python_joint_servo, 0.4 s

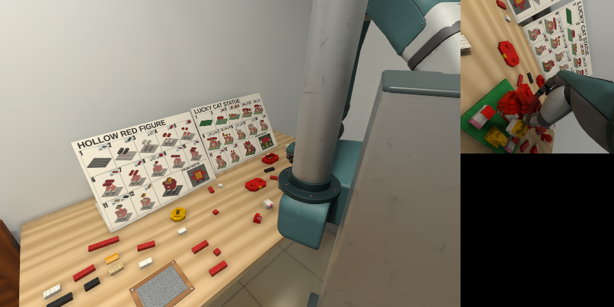R joints -42 44 138 -45 -37, 375 277 103, 38 -14 -91, 33 94 0, 28, tips 15 16 125, 16 73 125, 6 45 63. Torso joints 806. Base. Camera -351 130 533, 75 46 -47, 51 -86 -3
arm.servo_j([-0.741, 0.773, 2.409, -0.789, -0.639])
arm.gripper.move(0.028)
arm.move_thumb(0.015, 0.016, 0.125)
arm.move_index(0.016, 0.073, 0.125)
arm.move_middle(0.006, 0.045, 0.063)
torso.move(0.806)
base.move(0.000, 0.000, 0.000)

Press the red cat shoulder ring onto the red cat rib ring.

arm.servo_j([-0.741, 0.787, 2.406, -0.802, -0.639])
arm.gripper.move(0.012)
arm.move_thumb(0.016, 0.035, 0.121)
arm.move_index(0.017, 0.056, 0.122)
